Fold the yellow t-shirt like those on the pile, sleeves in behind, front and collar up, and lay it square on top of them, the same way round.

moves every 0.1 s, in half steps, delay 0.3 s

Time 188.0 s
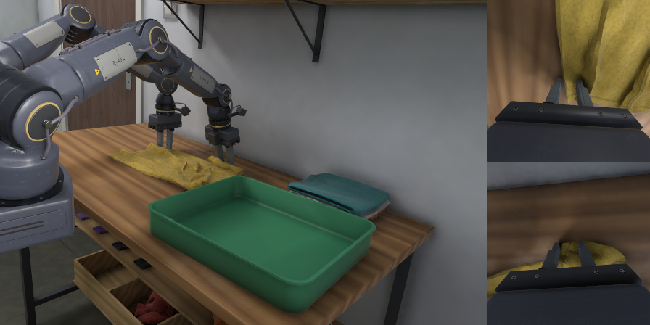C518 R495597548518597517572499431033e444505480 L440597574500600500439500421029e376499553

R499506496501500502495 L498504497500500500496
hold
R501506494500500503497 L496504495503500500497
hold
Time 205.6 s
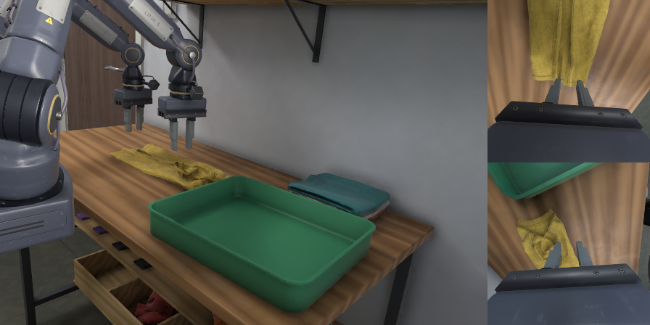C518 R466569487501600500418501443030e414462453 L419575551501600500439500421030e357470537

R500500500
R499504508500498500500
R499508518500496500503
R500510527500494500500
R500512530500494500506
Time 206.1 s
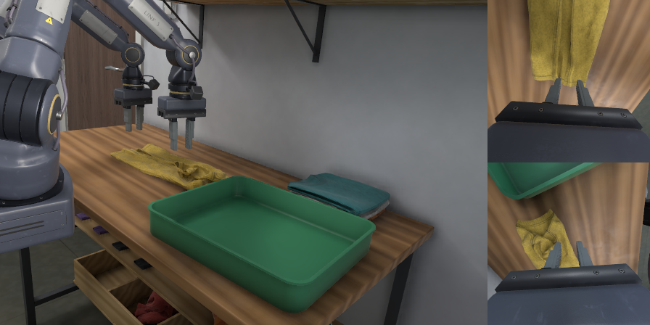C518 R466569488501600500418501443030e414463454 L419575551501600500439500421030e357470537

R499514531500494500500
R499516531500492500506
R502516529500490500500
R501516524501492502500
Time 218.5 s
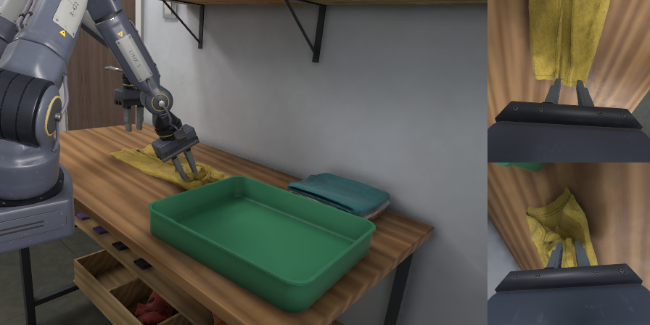C518 R470592501531593520423537449024e414472466 L419575552501600500439500421030e357470537

R486498488484500525500
R484498489489500516500
R486496491496500508506
R482480489494500509500
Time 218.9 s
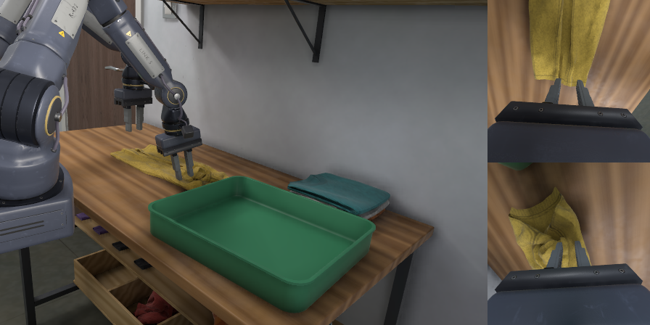C518 R467592499512599508418515445024e416475469 L419575552501600500439500421030e357470537

R480460487491500514500
R483442488
R487438490498500504500e474474475
R491458492e478484484 L499498496
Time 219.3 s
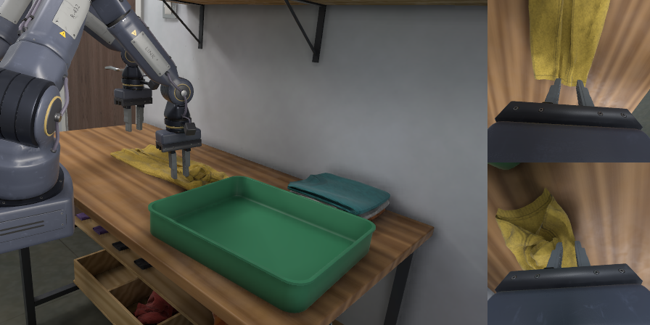C518 R464589497504600502417504445025e415473467 L419575552501600500439500421030e357470537

R498486497e494496495
hold
hold
hold
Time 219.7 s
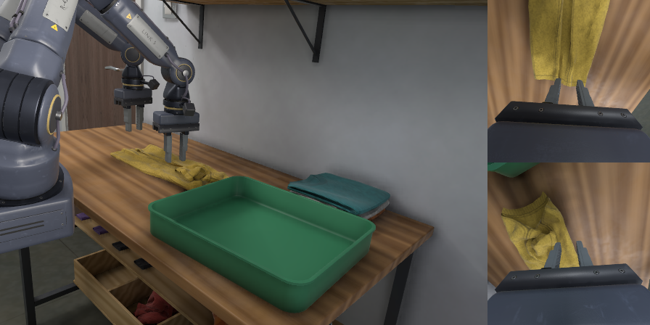C518 R461579495500600500417500445030e412469463 L419575551501600500439500421030e357470537

hold
R507498502500506500504
R518498507500512500510
R527500512500516500500
R531500514500520500517
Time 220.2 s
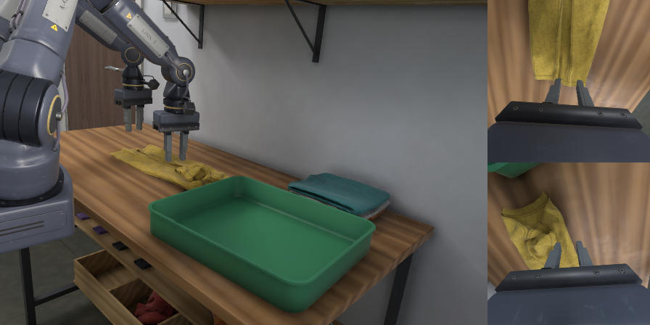C518 R462579496500600500417500445030e412470463 L419575551501600500439500421030e357470537

R532500516500524500500
R529500516500524500508
R528500514502524499500
R526500515502524499500
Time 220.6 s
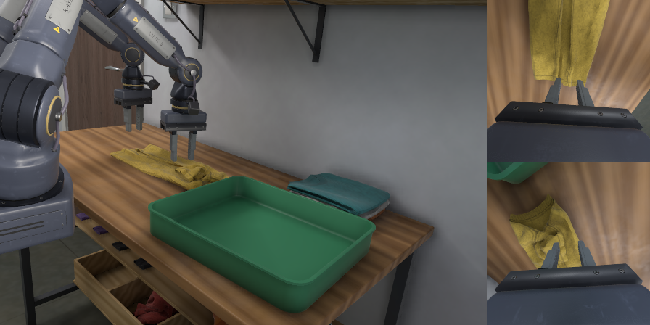C518 R468579499500600500410500457047e415474467 L419575551501600500439500421030e357470537

R522504513500520500500
R518508511500516500500
R516510508500514500500
R513512508502512499500
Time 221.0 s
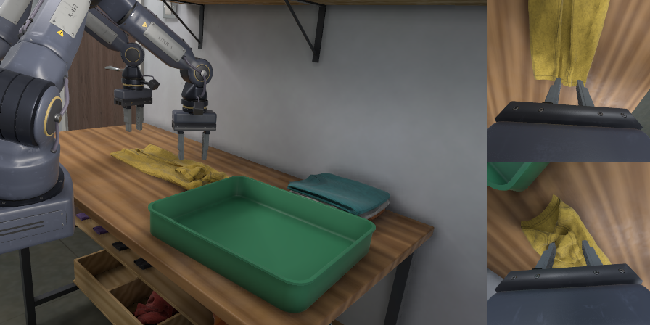C518 R474580503500600500404500473052e417478471 L419575551501600500439500421030e357470537

R509510506502510499500
R505508504500508500500
R503504500
hold
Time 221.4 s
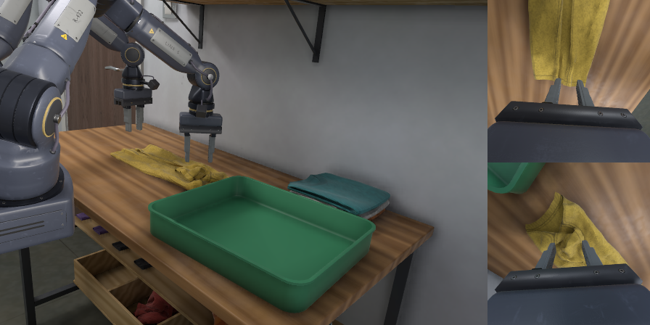C518 R477582505500600500401500483052e419481473 L419575551501600500439500421030e357470537

hold
R499500498
R500500500502500499496
R503504500
R503506500500502500493
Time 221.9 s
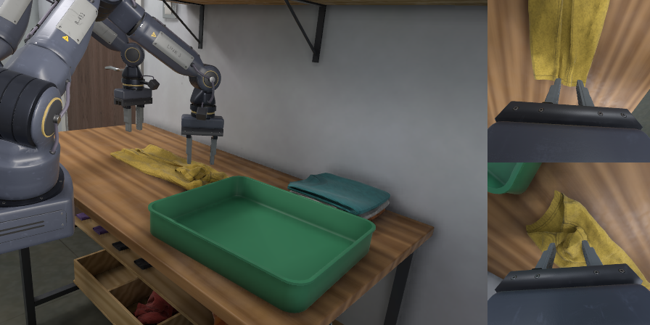C518 R478583505500600500401500486052e420482474 L419575551501600500439500421030e357470537

R503510500
R501510502
R500514500
R500516497
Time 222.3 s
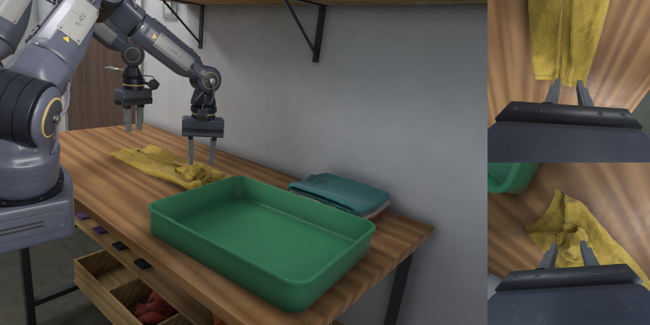C518 R478585506500600500401500487045e420483475 L419575551501600500439500421030e357470537

R499520496
R500522497
R500522497
R499522498
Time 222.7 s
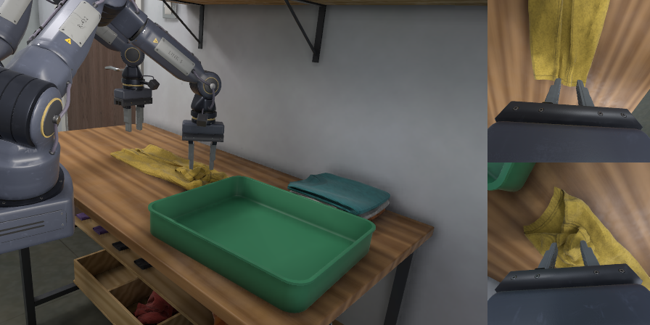C518 R478589506500600500401500487045e421485476 L419575551501600500439500421030e357470537

R499520498
R500516497503500500497
R500508497503500500509
hold
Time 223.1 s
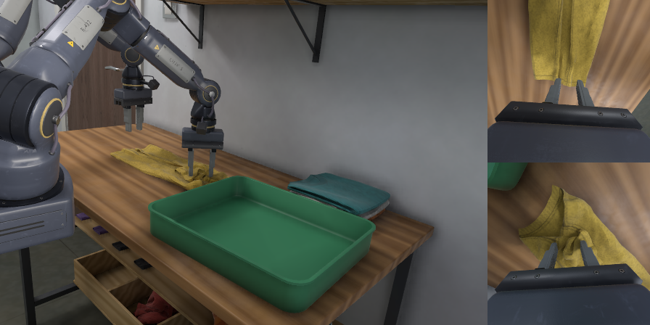C518 R478594506500600500401500486045e422487477 L419575551501600500439500421030e357470537

hold
hold
hold
hold
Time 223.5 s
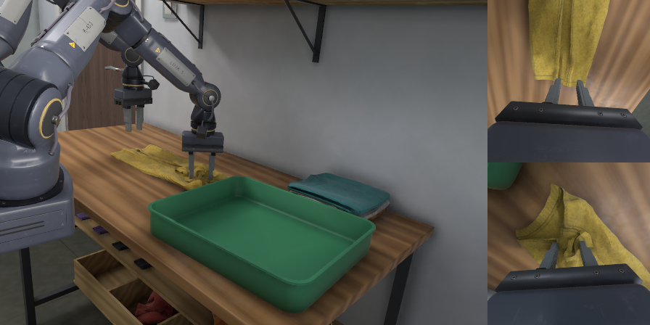C518 R478595506500600501401500487044e423488477 L419575551501600500439500421030e357470537

hold
hold
R499500498
R499502498
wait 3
R500502497
hold
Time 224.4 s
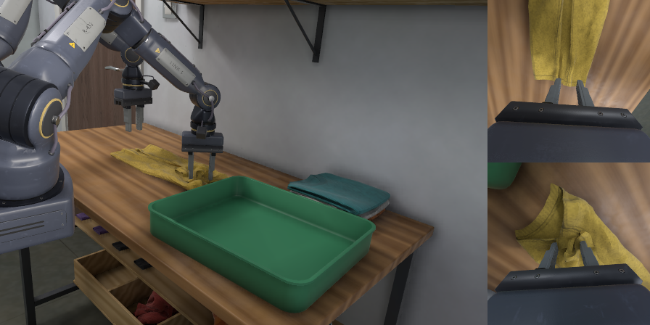C518 R478595506500600501401500486044e423488477 L419575551501600500439500421030e357470537

R499500498500502500506
R496500498497504500500
R493502498497504500511
R492502499500504500500
R493500498500504500505
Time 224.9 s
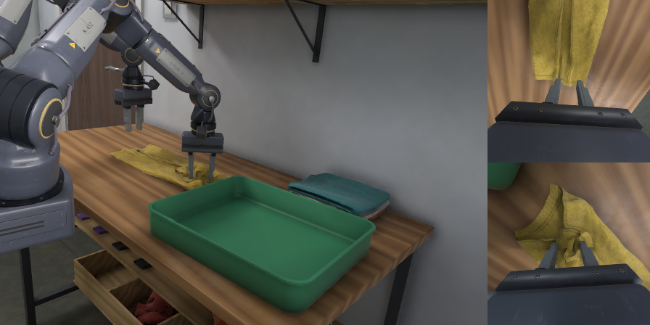C518 R478595506500600500401500488047e423488478 L419575551501600500439500421030e357470537

R493500498500504500500
R493502498500504500505
R494500499500504500500
R493500500500504500506
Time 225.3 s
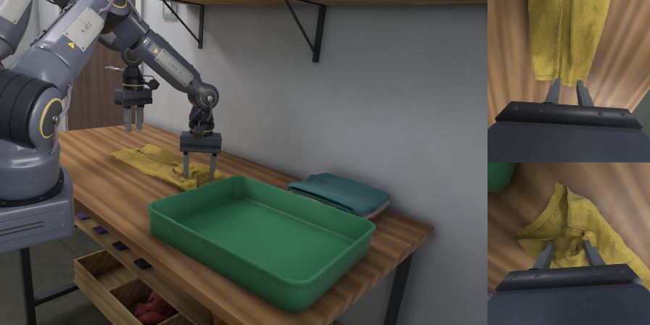C518 R477595506500600499400500491059e422488478 L419575551501600500439500421030e357470537

R492502499
R492502499502504499505
R493500500
R494500499500504500505
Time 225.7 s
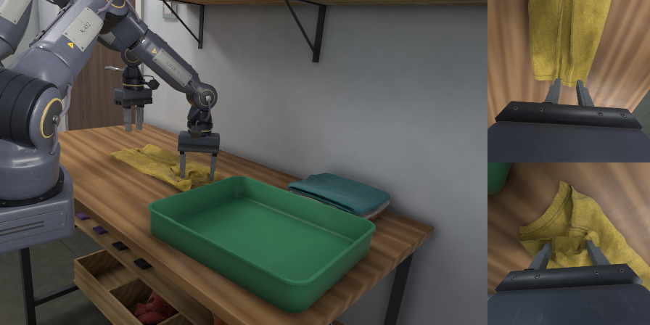C518 R475596506500600499400500493070e421488478 L419575551501600500439500421030e357470537

R493502498500504500500
R493502498500504500506
R492500499502504499500
R493500500502504499505
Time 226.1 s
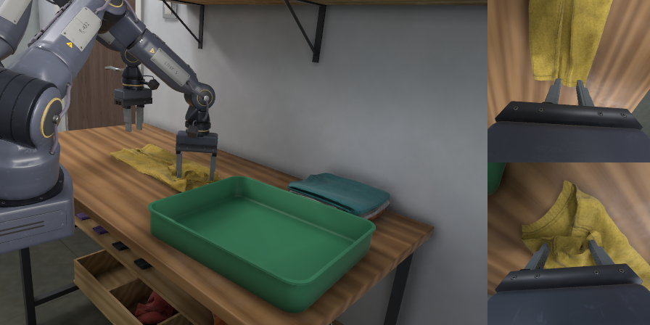C518 R474596506500600499400500496079e420488478 L419575551501600500439500421030e357470537

R493500500500504500500
hold
R499502498
hold
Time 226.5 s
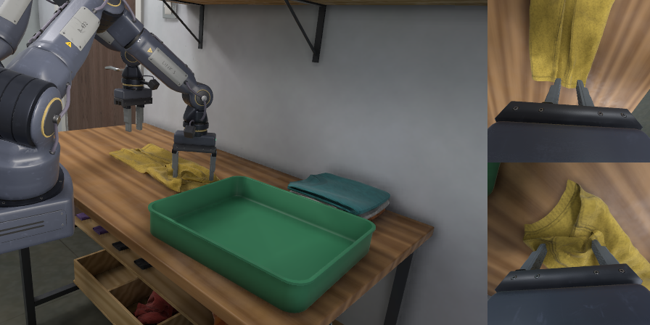C518 R473596507500600499400500499090e418488478 L419575551501600500439500421030e357470537

R499500498
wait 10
R502502499
R506502501502498499500
R508500501502496499500
R512500499500496497500
R514502499500496497500
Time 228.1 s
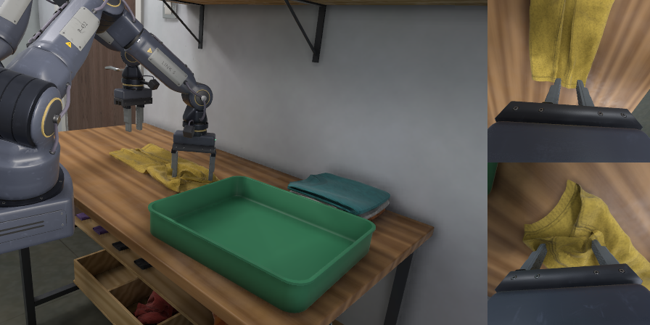C518 R473596507499600499400499499090e419488479 L419575551501600500439500421030e357470537

R514502499502494499500
R517500500502494499500
R517500500500494497500
R517502500499494498500
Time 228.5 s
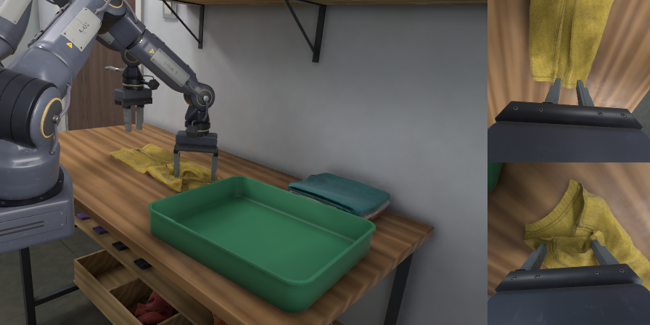C518 R475596507500600499400500496090e421489479 L419575551501600500439500421030e357470537

R517502500500494500500
R517500500502492499500
R516500501500492497500
R516502501500494497500
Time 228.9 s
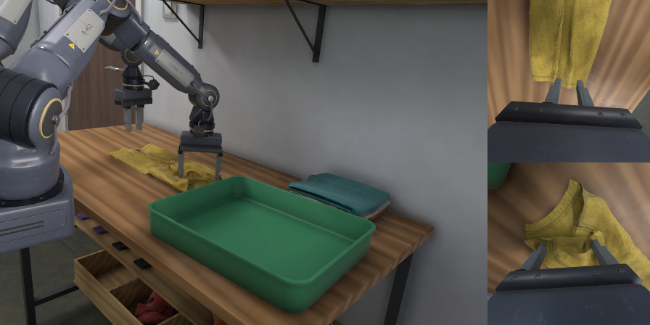C518 R478596508499600499400499491090e424490479 L419575551501600500439500421030e357470537

R516502501502494499500
R514500499
R513500498500496497500
R512502499500496497500
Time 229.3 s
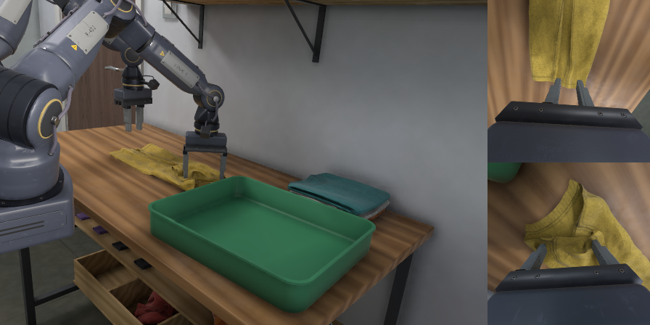C518 R481596508499600499401499486090e426490479 L419575551501600500439500421030e357470537

R509502498500496497500
R506500498
hold
hold
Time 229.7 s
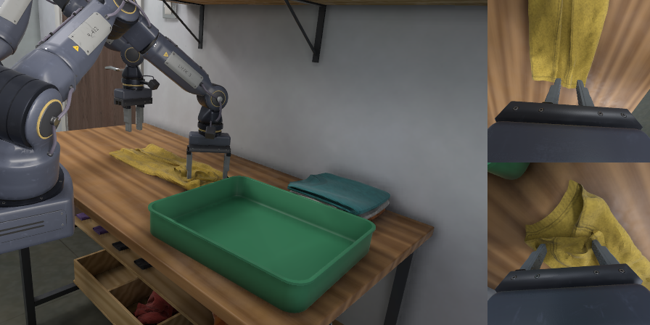C518 R483596509499600499401499483090e427491479 L419575551501600500439500421030e357470537

R503502498
R503500498 L500498500
R502490496502498499500 L502498503501496502500
R502480496 L503500508500490503500
R500472497499496498500 L504498509498488501500
R499468498499496498497 L504498512498486501500
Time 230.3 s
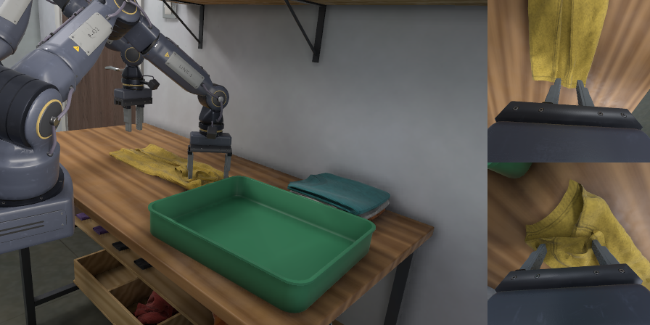C518 R483595509500600499402500482090e428490478 L419575552501600500439500421030e357470537

R496468498499494498496 L505500514500484500500
R495470496500492500500 L508500514500484500503
R492470499499486498500 L506498515498482501500
R487472500499480498494 L508498517500480503500
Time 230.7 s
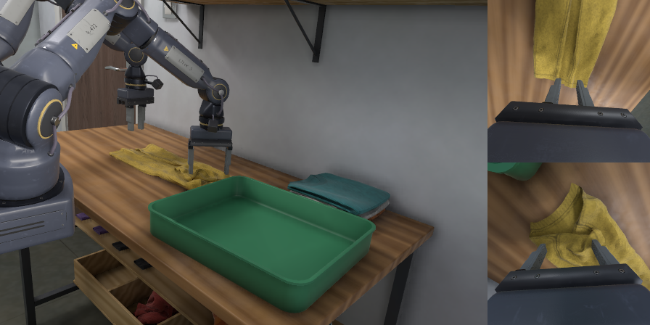C518 R483590509500600499402500479090e426487477 L420575554499600499447499415030e359471538

R480470500500474497500 L506500518500480503500
R473470500499474496494 L508500517498480501500
R466472501498474497500 L506500518498478501500
R460472503498472497494 L507500520500476503500
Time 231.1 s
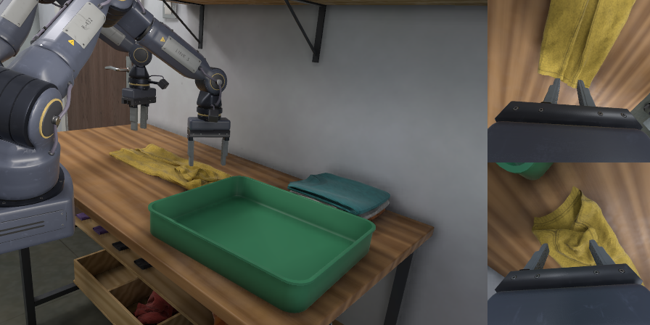C518 R481584509502600499405501468080e423482474 L422575558498600498459498409033e361473539

R455474504498470497500 L510500520500476503500
R454478505498470497493 L509500518500474503503
R450482507498468497500 L509500518498474501500
R453486511498468497500 L508502517498474501500
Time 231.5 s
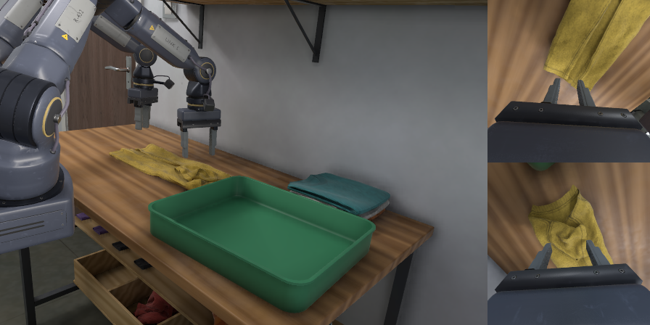C518 R474578510505600498414503449068e416477471 L424576563497600497475496403033e364475541

R454492512498468497500 L508502517500474503500
R455498514498466497496 L508502517500472503500
R453500518498464497500 L506502515497472502500
R452500519498466497500 L505502514497472502503
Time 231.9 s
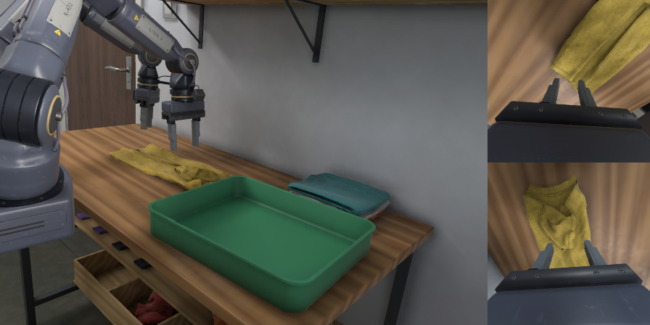C518 R463574512508600498429504430061e409474468 L426576567496600495495495400036e367478542

R447500523498464497500e468504501 L507502512500470503500
R445500524498464497496 L506502511500470503500
R445500524498464497500 L504502509500470503500
R444502525498462497500 L505504506500470503500
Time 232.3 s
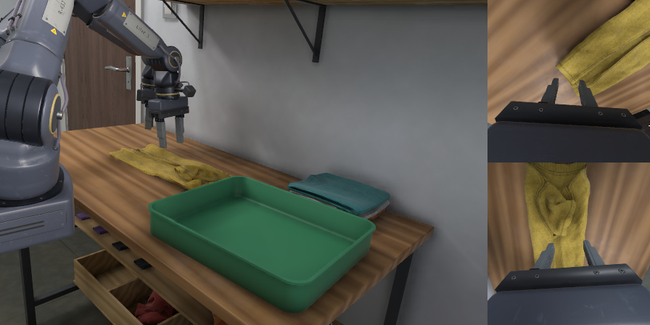C518 R453575516511599498449504414057e403473467 L427577571495600492516493402039e370480543

R443502528498462497500 L504504505498470501500
R443502531499464496496 L502502503497472502503
R443502531499464496500 L501502502498472504500
R446504528498464497500 L502504499500474503500
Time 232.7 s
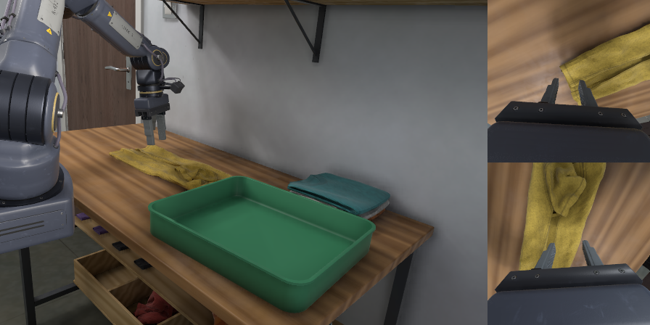C518 R441575522514599500475503403053e397474467 L428578573495599490538493408039e372482543

R449502529498464497500 L500504497500480500500
R452502529498464497496 L500504497500488500500
R455504527499466496500 L499504498498494501500
R458506527499466496500 L500504497498494501500
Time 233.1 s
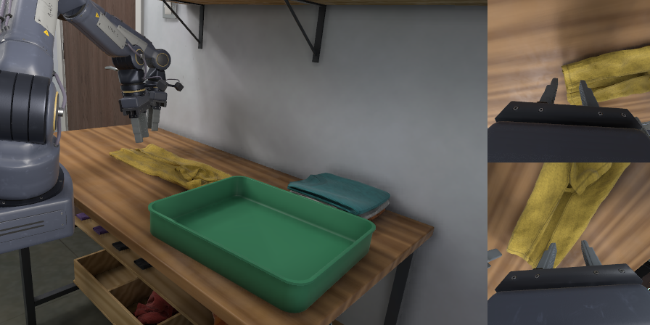C518 R429576529517599502502502400049e392476467 L429579574496599488556492417042e374483543

R460504527498466497500 L500504497500492500500
R465504524498466497497 L500506497501492502500
R471504522498468497500 L498506497501494502500
R474504519498470497500 L499506496500494500500
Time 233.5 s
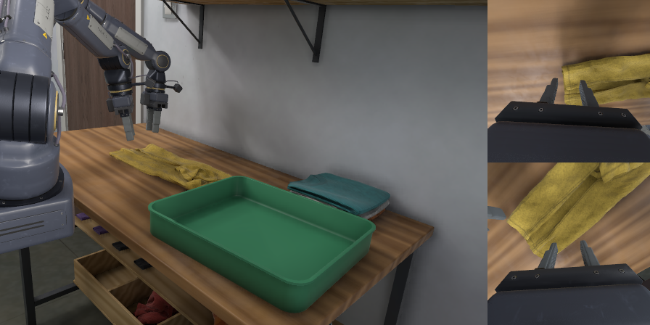C518 R420577536519598505528500404045e389478469 L429581574496599487561492421042e374483544

R477506520499476498500 L500506497500494500500
R480510517500480497500 L499506498500494500500
R485510516500484497500 L499506496500494500500
R485512516499484498500 L499506496500494500500
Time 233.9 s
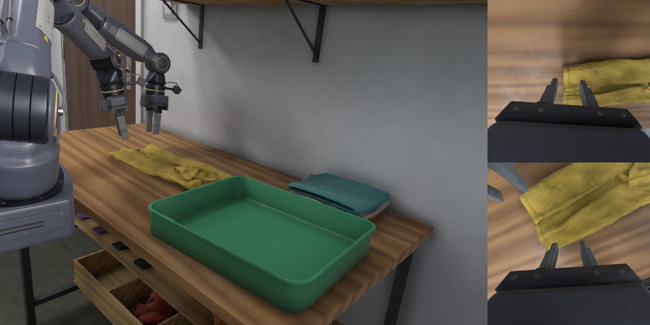C518 R413578541520598507550497413042e388481470 L429582574496599487565492424042e375484544

R489514516500484500500 L499506496500494500500
R491516514500486500500 L498506497498494501500
R492514513499488498500 L498506497
R491514512499488498500 L499504496500496500500
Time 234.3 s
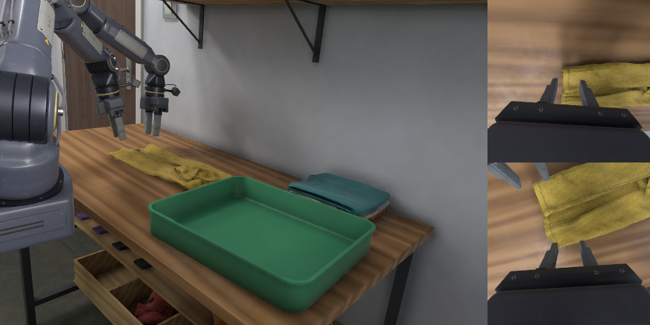C518 R410581545520598509560495420042e388484473 L429584574497599487568492427042e375484544

R494512512500488500500 L499502496
R497510510500488500500 L499502496500496500500
R499508508500490497500 L500504497501496502500
R496508505500492497500 L500504497
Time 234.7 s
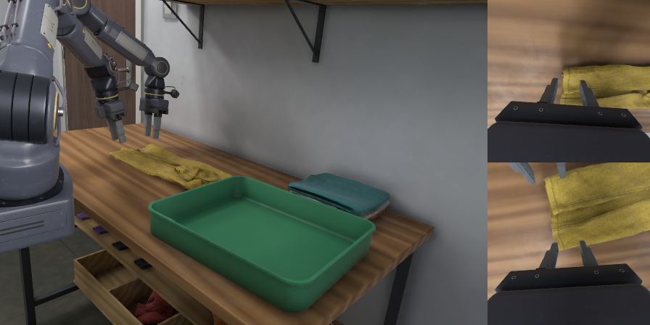C518 R408585548520597511568494427042e389487475 L428586573497599486571492430042e375485544

R497504502500496500500 L498500497500498500500
L498498497
hold
hold
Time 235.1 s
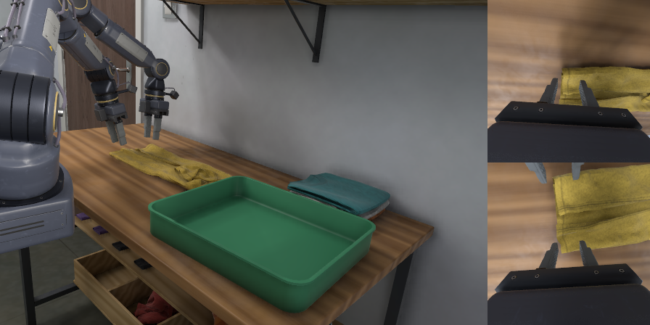C518 R408587550520597512572493431042e389489477 L428587573496599486572493431042e376485544

hold
R500504497 L500504497
R499510498 L500510497
R498514497 L499514498
R496516498 L499516498
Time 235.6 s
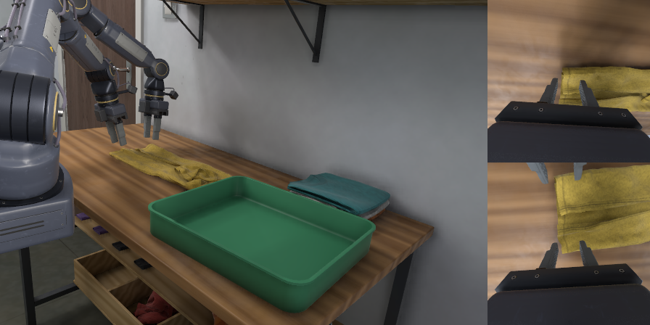C518 R408587551520597512572494431042e389489477 L428587573497599486572493431042e376485545

R496518498 L500520497
R497520500 L500520497502500499500
R499518498 L500520497
R499516498502500499500 L500518497
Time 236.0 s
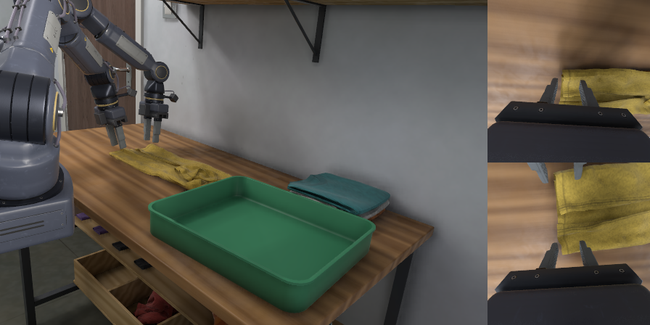C518 R407590551520597512572494431042e389491478 L428590573496599486572493431042e377487545

R498514497 L500516497
R498512497 L500510497
L500504497
hold
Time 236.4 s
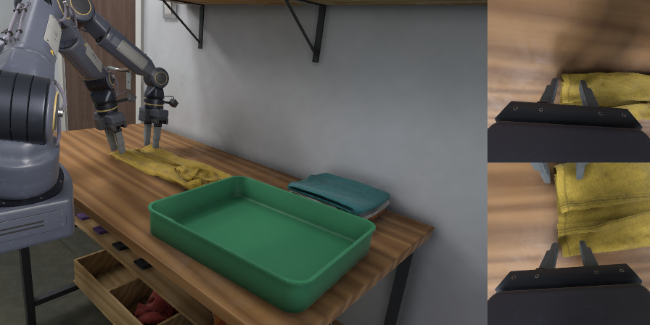C518 R407595551520597512572493431042e388494479 L428595573497599486572493431042e378489546

R499498498500500500500
hold
hold
R500500497 L499500498
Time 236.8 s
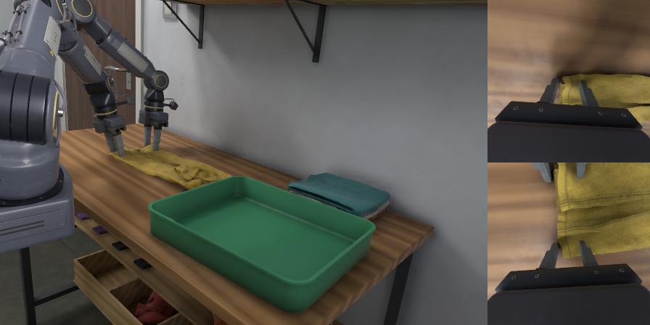C518 R407596551520597512572493431042e388494479 L428596573497599486572493431042e378490546

R500504497 L499504498
R500506497 L500506497
R500506497 L500506497
R500508497 L500506497
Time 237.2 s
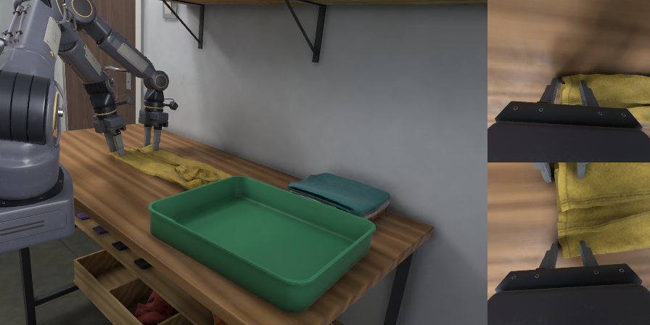C518 R407596551520597512572493431042e388495479 L428597573497599486572493431042e378490547

R500508497500500500496 L500508497500502500496
hold
R500506497 L500506497500500500500
hold
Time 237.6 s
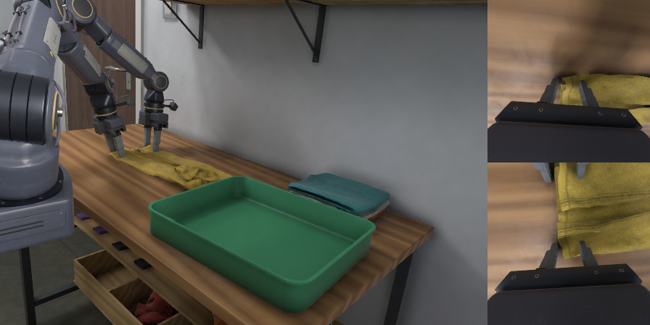C518 R407597551521597512572493431042e388495480 L428597573497599487572493431042e379490547

R500506497500500500497
L502504496
R500506497500500500497 L502504496499502498495
hold
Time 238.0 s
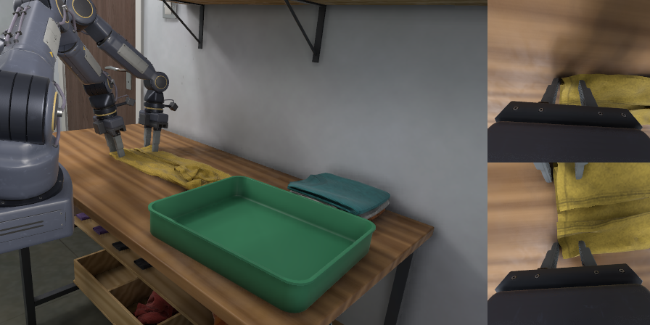C518 R407597551521597512573493431036e388495480 L428597573496599487573494431039e379490547

L501504494500500500497
hold
R500506497501500502495 L499504496500500500496
hold
